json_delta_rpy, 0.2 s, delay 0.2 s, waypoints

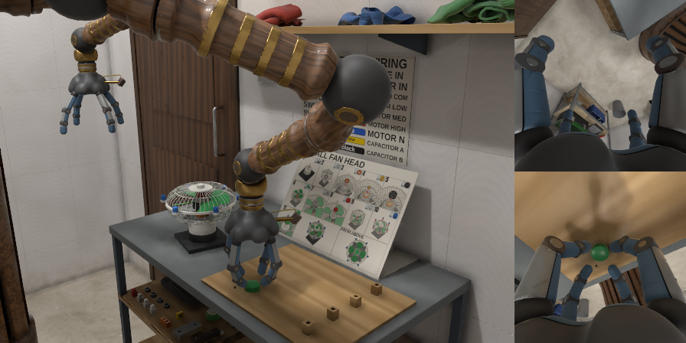R 479 -229 49, 0 0 -100, -100 -4 0, 54, tips 0 -37 179, 37 0 179, 0 37 179, -37 0 179. L 561 560 325, 0 0 -100, 0 -100 0, 195, tips 0 110 179, 110 0 179, 0 -110 179, -110 0 179. Base. Camera -330 -930 634, 73 62 -28, 64 -77 -1

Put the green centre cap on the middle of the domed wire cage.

{"right": {"position": {"x": -1.6, "y": 0.8, "z": -9.3}, "rotation": {"roll": -0.2, "pitch": -0.2, "yaw": 0.7}, "thumb": {"thumb_x": 0.0, "thumb_y": 0.2, "thumb_z": -0.1}, "index": {"index_x": 0.4, "index_y": -0.3, "index_z": 0.0}, "middle": {"middle_x": 0.0, "middle_y": 0.1, "middle_z": -0.1}, "ring": {"ring_x": -0.1, "ring_y": 0.0, "ring_z": 0.0}}, "left": {"position": {"x": 0.0, "y": -0.1, "z": -0.9}, "rotation": {"roll": 0.0, "pitch": -0.1, "yaw": 0.0}}, "base": {"forward": 0.1, "left": 0.1, "turn_left": 0.0}}
